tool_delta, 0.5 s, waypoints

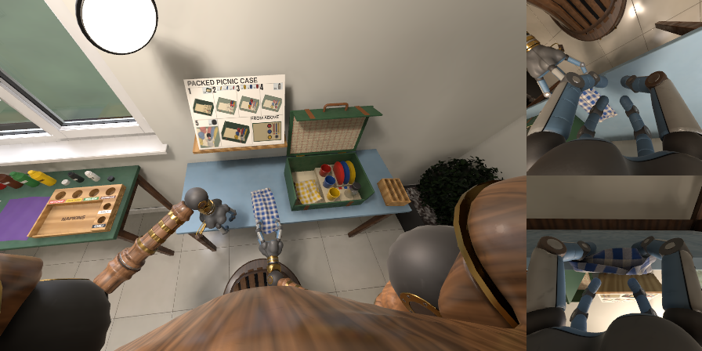R 29 1007 310, -11 11 99, -72 -70 0, 90, tips 0 -56 178, 54 0 177, 0 54 177, -54 0 177. L -191 859 278, 18 98 2, -91 17 -37, 40, tips 0 30 179, 29 0 179, 0 -29 179, -29 0 179. Base. Camera 1006, 0 84 54, 100 0 0

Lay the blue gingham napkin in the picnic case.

R503497489500500500445t500525496i471499494m500473495r527500496 L500500500500500500501t500500500i500500500m500500500r500500500 B500500500
